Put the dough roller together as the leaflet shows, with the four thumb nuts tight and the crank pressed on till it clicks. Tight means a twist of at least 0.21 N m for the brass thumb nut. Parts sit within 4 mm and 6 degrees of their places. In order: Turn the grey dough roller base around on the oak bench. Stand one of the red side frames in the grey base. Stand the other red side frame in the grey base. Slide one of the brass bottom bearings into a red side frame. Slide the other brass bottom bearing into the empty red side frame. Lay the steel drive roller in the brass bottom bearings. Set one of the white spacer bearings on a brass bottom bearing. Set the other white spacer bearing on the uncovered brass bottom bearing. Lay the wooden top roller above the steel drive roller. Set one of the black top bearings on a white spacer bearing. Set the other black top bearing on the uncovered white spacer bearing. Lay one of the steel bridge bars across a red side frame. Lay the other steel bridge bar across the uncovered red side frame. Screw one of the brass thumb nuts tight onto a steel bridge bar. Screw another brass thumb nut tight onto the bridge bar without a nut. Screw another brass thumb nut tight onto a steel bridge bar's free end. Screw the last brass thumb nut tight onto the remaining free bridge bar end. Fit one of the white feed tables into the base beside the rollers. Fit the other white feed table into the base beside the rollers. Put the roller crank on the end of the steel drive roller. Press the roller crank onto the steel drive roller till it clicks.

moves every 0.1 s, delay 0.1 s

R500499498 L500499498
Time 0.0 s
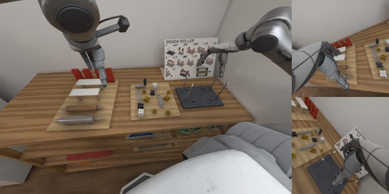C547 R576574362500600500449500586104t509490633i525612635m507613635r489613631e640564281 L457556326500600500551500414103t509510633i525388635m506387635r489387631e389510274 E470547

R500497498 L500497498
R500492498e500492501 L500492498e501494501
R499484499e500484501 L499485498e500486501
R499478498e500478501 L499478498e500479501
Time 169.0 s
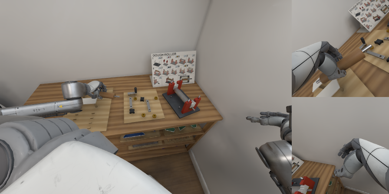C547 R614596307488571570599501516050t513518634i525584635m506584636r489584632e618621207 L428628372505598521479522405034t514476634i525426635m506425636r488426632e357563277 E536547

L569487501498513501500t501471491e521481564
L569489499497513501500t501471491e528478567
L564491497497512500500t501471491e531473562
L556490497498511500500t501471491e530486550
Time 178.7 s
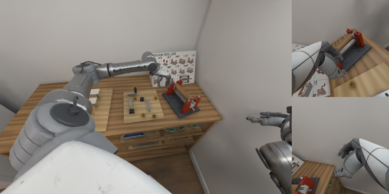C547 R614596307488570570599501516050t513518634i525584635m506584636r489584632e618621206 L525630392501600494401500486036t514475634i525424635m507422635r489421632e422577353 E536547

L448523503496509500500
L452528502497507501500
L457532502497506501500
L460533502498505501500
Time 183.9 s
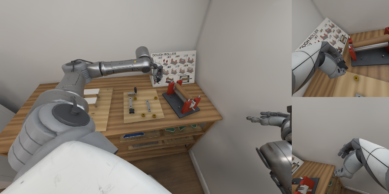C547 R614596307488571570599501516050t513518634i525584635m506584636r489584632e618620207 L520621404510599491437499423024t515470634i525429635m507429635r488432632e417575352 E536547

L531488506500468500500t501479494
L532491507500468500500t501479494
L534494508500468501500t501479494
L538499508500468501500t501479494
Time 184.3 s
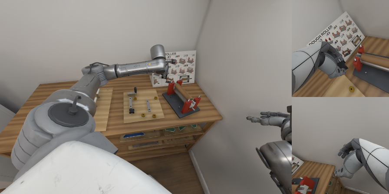C547 R614596307488571570599501516050t513518634i525584635m506584636r489584632e618620207 L533616408514599496477500403024t515470634i525429635m507429635r488432632e436581356 E536547

L540504509500469501500t501479494e573504501
L540512509500471501500t501479494
L537517508501474501500t501479494
L528523505501480501500t501479493
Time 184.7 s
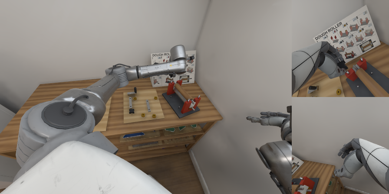C547 R614596307488571570599501516050t513518634i525584635m506584636r489584632e617621206 L549617413514599502520499402024t515470634i525429635m507429635r488432632e463583357 E536547

L519526503500487501500t500479493
L508526501500493501500t500479494
L501523500t500479494i499512497
L498514499t500479494
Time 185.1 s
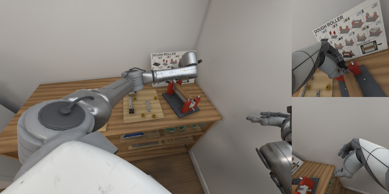C547 R613596306488570570599501516050t513518634i525584635m506584636r489584632e617621206 L558626415512599505540500408024t515469634i525429635m507429635r488432632e479586352 E536547

Lt500479493
Lt500479493
Lt500479493i498511496
Lt500479493
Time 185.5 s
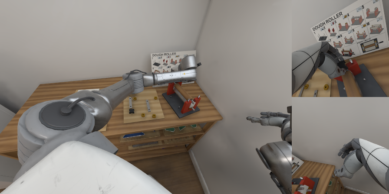C547 R613596306488570570599501516050t513518634i525584635m506584636r489584632e617621206 L558630415512599505540500408024t515470634i525429635m507429635r488432632e480588351 E536547

Lt500479493r501504499
L498500499t500479494
Lt500479494
Lt500479494
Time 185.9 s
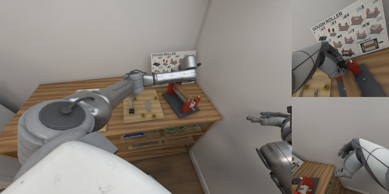C547 R613596306488570570599501516050t513518634i525584635m506584636r489584632e617621206 L558630415512599505540500408024t515470634i525429635m507429635r489432632e480588351 E536547

Lt499486496i499507498m499504498r500503499
Lt499486496
Lt499486496m500504499
L498500499500501500500t499485496
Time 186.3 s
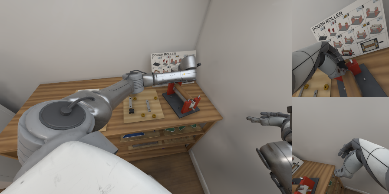C547 R613596306488570570599501516050t513518634i525584635m506584636r489584632e617621206 L557631415512599505540500408024t515470634i525429635m506429635r489432632e480588351 E536547

L497501499500502500500t499485496
L497503500500502500500t499486496
L498503500t499486496
L498504499500501500500t499486496
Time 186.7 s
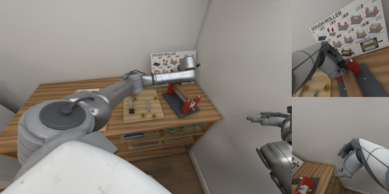C547 R614596306488570570599501516050t513518634i525584635m506584636r489584632e617621206 L557632415512599505538500408024t515470634i525429635m507429635r489432632e479589352 E536547

L499504499t499485496
L499504499t499485496
L499503499t499485496
L498503499t499486496
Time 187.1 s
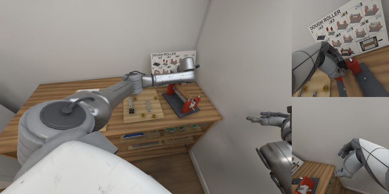C547 R613596306488570570599501516050t513518634i525584635m506584636r489584632e617621206 L557634415512599505537500407024t515470634i525429635m507429635r489432632e479590351 E536547

L499501499t499486496
Lt499485496
Lt499486496
Lt499486496
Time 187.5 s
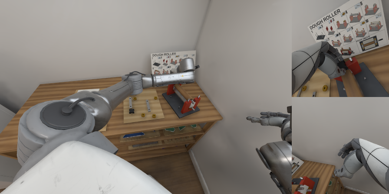C547 R614596307488570570599501516050t513518634i525584635m506584636r489584632e617621206 L557634415512599505537500407024t515470634i525429635m507429635r489432632e479590351 E536547

Lt498486496
Lt498486496
Lt498486496
Lt498486496
Lt498486496
Lt498486496
Lt498486496
Lt498486496
Lt498486496
Lt498486496r501503499
Lt498486496
Lt498486496
Lt498486496
Lt498486496
Lt498486496
Lt498486496
Lt498486496m499504498
Lt498486496
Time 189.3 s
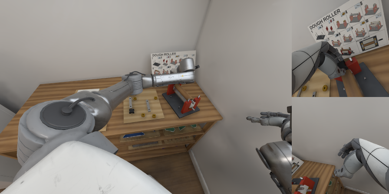C547 R614596307488570570599501516050t513518634i525584635m506584636r489584632e617621206 L557634415512599505537500407024t515470634i525429635m506430635r489432632e479590351 E536547

Lt498486496
Lt498486496
Lt498486496
Lt498486496
Lt498486496
Lt498486496
Lt498486496
Lt497486496
Lt497486496
Lt497486496
Lt497486496
Lt497486496
Lt497486496
Lt497486496
Lt497486496
Lt497486496
Lt497486496
Lt497486496
Lt497486496
Lt498489498i500505499m500503500r500503499
L499500499t499496500i500502500m500501500r500501500
L499501499t500501500i500499500m500500499r500499500
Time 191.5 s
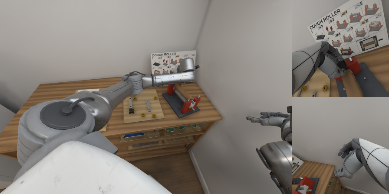C547 R614596307488570570599501516050t513518634i525584635m506584636r489584632e617621206 L557634415512599505537500407025t515471634i525429635m506429635r489432632e479590351 E536547

Lm500499500
Li500499500m500499500r500499500
Lt500501500m500499500r500499500
L499499499t499504500i500497500m500497500r500497500
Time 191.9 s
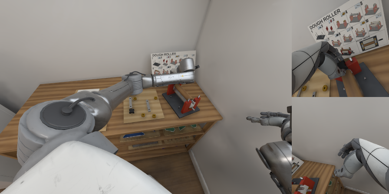C547 R614596307488570570599501516050t513518634i525584635m506584636r489584632e617621207 L557634415512599505537500407027t515471634i525427635m506428635r489430632e479590351 E536547

L499493499t499505500i500497500m500497500r500496500e501494502
L498486498t499505500
L490478494500501500500t500502500m500498500r500497500
L482475489499501501500i500499500m500498500r500495499
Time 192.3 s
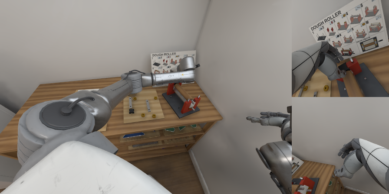C547 R613596306488570570599501516050t513518634i525584635m506584636r489584632e617621206 L556631415512599505537500407035t514476634i525425635m506425635r489426632e478588352 E536547

L470480482499502502500i500498500
L461488477499503503500r500497500
L452497473498504505500e454506503
L448503470498505506500e450505501
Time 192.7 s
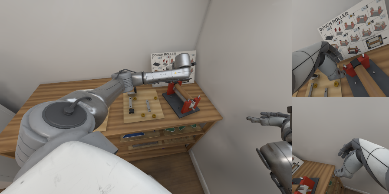C547 R613596306488570570599501516050t513518634i525584635m506584636r489584632e617621206 L544624407509599504534500406037t514477634i525423635m506423635r489422631e466589354 E536547

L446506468497505506500e449505498
L446507468497505506500
L446508468497506507500
L446509468498506507500
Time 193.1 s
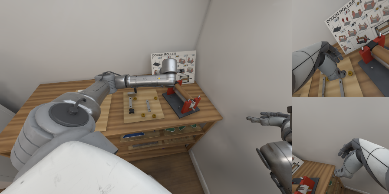C547 R614596307488570570599501516050t513518634i525584635m506584636r489584632e618621206 L522627395502600501527501404037t514477634i525423635m506423635r489421632e444591353 E536547

L447510468498506507500e451497489
L448511469497505507500e453494488
L451515470497505506500e455495486
L453520471498504505500e458497483
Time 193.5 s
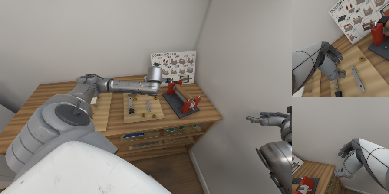C547 R614596307488570570599501516050t513518634i525584635m506584636r489584632e618621206 L499632381492600499518500402037t514477634i525423635m506423635r489421632e419591346 E536547

L457525473499504505500e461498482
L460528476499503504500e465498481
L462531476499503504500e468499480
L463531477499502503500
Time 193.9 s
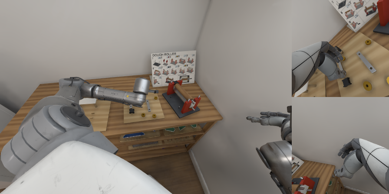C547 R614596307488570570599501516050t513518634i525584635m506584636r489584632e618621207 L484642372487599498514500401037t514477634i525423635m506423635r489421632e407590340 E536547

L468528480499502503500
L475522484499502502500
L486512490
L495504496500500501500
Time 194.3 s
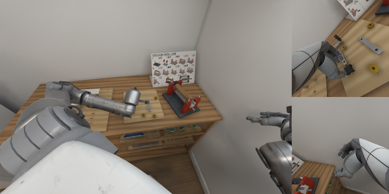C547 R614596307488570570599501516050t513518634i525584635m506584636r489584632e618621207 L472653364484599498511499401037t514477634i525423635m506423635r489421632e396589333 E536547

L500499499
hold
hold
hold
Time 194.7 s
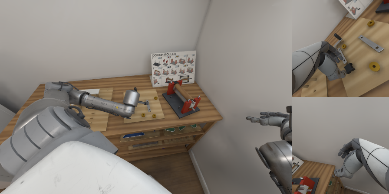C547 R614596307488571570599501516050t513518634i525584635m506584636r489584632e618621207 L471653364483599498511499401037t514477634i525423635m506423635r489421632e395589332 E536547

hold
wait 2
L501508499
L501517499
L501522499501500500500
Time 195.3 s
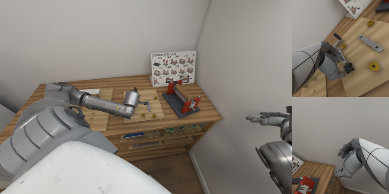C547 R614596307488570570599501516050t513518634i525584635m506584636r489584632e618621207 L471656364483598497511499401037t514477634i525423635m506423635r489421632e395590332 E536547

L501521498e505511498
L500518499
L501513499
L500507499
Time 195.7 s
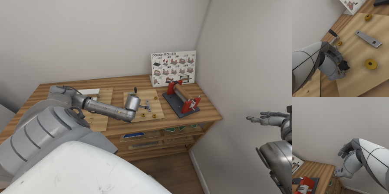C547 R614596307488571570599501516050t513518634i525584635m506584636r489584632e618621207 L472664364483598498511500401037t514477634i525423635m506423635r489421632e396594330 E536547

hold
hold
hold
L500500499t500497501i500503500m500503500r500504500
Lt501494501i500507500m500505500r500508500
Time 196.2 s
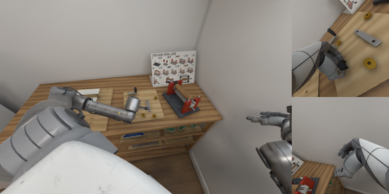C547 R614596307488570570599501516050t513518634i525584635m506584636r489584632e618621207 L472665364483599498511500401037t514476634i525423635m506423635r489422632e397596330 E536547

Lt501491500i500509500r500506500
Lt501495500i500505500m501505500r500506500
Lt500500499i499500500m501505500r500504500
Lt500496499i499503499m500501500r500505500
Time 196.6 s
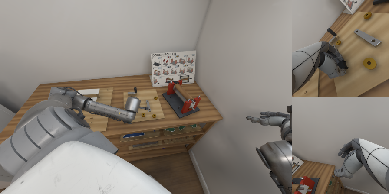C547 R614596307488571570599501516050t513518634i525584635m506584636r489584632e618621207 L472665364483599498511500401026t515472635i525429636m507428636r489430632e397596330 E536547

Lt501486497i499508498m500501499
Lt502477494i499512497m499503498r500503499
Lt503475492i499513496m500505497r500504498
L500498499t502476493i499514496m500506498
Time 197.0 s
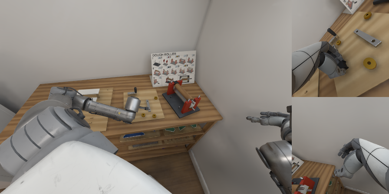C547 R614596307488570570599501516050t513518634i525584635m506584636r489584632e618621207 L472665364483599498511500401024t515470634i525430636m506429635r489432632e397596330 E536547

L500492499t502477493m500507498r500503499
L501483499500501500500t502477493r500501500
L508471501500505500500t502477492i498515495m499508497
L517462504500509500500t502477493
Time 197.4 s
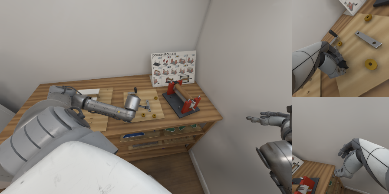C547 R614596307488571570599501516050t513518634i525584635m506584636r489584632e618621207 L472661364483599498510500401024t515469634i525430636m507428636r489435631e396594330 E536547

L528458507500515500500t502477493e510480519
L536458510500521500500t502477493e514478522
L543459512500525500500t502477492e518478523
L546460513500527500500t502477492r500499501
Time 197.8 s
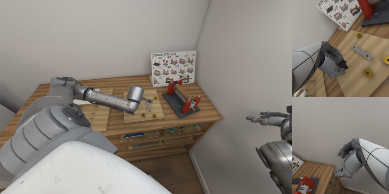C547 R614596307488571570599501516050t513518634i525584635m506584636r489584632e618620207 L484645368483598503486500401024t515469634i525430636m506428635r489435631e399587337 E536547

L547461513500529499500t502477492
L545464511500529499500t502477493
L541470506500529499500t502477493r501500500
L538476501500530499500t502477493
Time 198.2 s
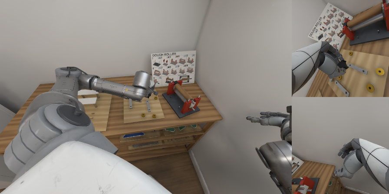C547 R614596307488571570599501516050t513518634i525584635m506584636r489584632e618621207 L503630374485598509448500414023t515469634i525430636m506428635r489435631e407579345 E536547

L533482497500531499500t502477493
L530487494500531499500t502477493
L528490492500530499500t502477492
L527491491500530499500t502477492
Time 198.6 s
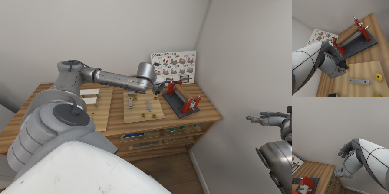C547 R614596307488571570599501516050t513518634i525584635m506584636r489584632e618621207 L518623373491598515414500449024t515469634i526430636m506428635r489435631e412572350 E536547

L527491491499531499500t502477493
L527491491499531499500t502477493
L527491491499531499500t502477493
L527491491500531500500t502477493
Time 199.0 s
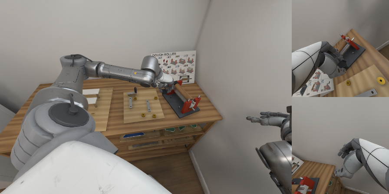C547 R614596307488571570599501516050t513518634i525584635m506584636r489584632e618621207 L528620370497598517401500485024t515469634i526430636m506428635r489435631e416568353 E536547

L527491491500530500500t502477493
L528491491499530499500t502477493
L529492492499530499500t502477493i497515495
L531494493500531500500t502477493
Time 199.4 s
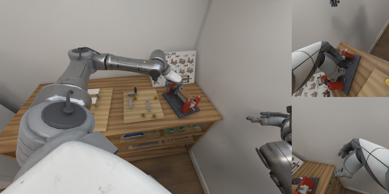C547 R614596307488571570599501516050t513518634i525584635m506584636r489584632e618621207 L540616367505599516404500528024t515469634i525430636m506428635r489435631e425562357 E536547

L535497495500531500500t502477493
L540500496500531500500t502477493
L544504498500530500500t502477493
L546508498500530500500t502477493
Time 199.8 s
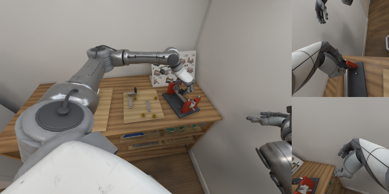C547 R614596307488571570599501516050t513518634i525584635m506584636r489584632e618621206 L555616366511599513425500566024t515469634i524430635m506428635r489435631e444562361 E536547

L543511499500528500500t502477493
L538514499501524500500t502477493
L528518499501518499500t502477493e552506490
L518522499501512499500t502477493e539509490
